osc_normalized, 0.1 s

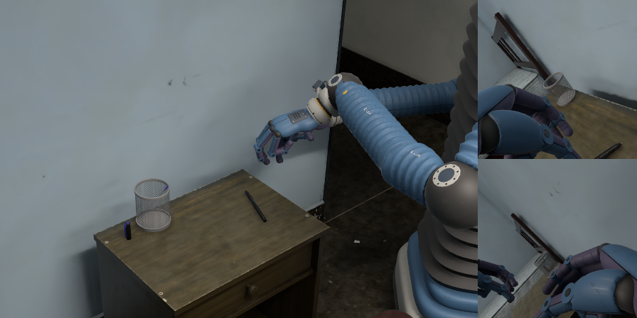R 589 -9 584, 9 100 1, 100 -9 0, 24, tips 15 22 144, 24 61 142, 6 61 142, -9 32 70. L 659 148 611, 28 -8 -96, -88 -43 -22, 22, tips 15 -23 144, 24 -60 142, 6 -60 142, -9 -32 71. Camera 628 1658 1560, 6 -84 -54, -100 -9 2

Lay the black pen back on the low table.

done
